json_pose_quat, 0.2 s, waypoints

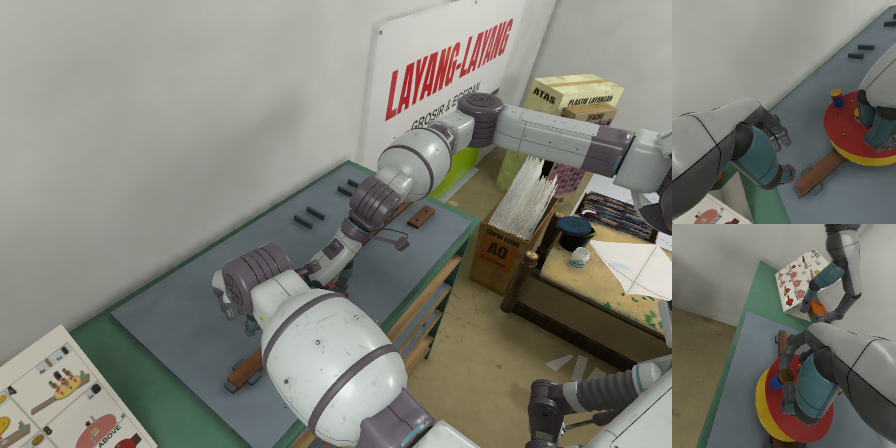R 720 221 950, 0 0 -100, 56 83 0, 4, tips 15 40 133, 34 73 135, 9 55 88. L 833 374 1002, -1 0 -100, -89 45 1, 34, tips 21 -31 153, 34 -85 154, 9 -86 154. Base. Camera 499 808 1677, 27 -73 -63, -92 -39 7
{"right": {"position": [0.720, 0.221, 0.950], "rotation": [0.000, -0.295, -0.956, 0.001], "gripper": 0.004, "thumb": [0.015, 0.040, 0.133], "index": [0.034, 0.073, 0.135], "middle": [0.009, 0.055, 0.088]}, "left": {"position": [0.833, 0.374, 1.002], "rotation": [0.006, 0.524, -0.851, -0.005], "gripper": 0.034, "thumb": [0.021, -0.031, 0.153], "index": [0.034, -0.085, 0.154], "middle": [0.009, -0.086, 0.154]}, "base": [0.000, 0.000, 0.000]}

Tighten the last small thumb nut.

{"right": {"position": [0.719, 0.221, 0.950], "gripper": 0.000, "thumb": [0.025, 0.044, 0.130], "index": [0.029, 0.069, 0.132]}, "left": {"position": [0.833, 0.373, 1.002]}}
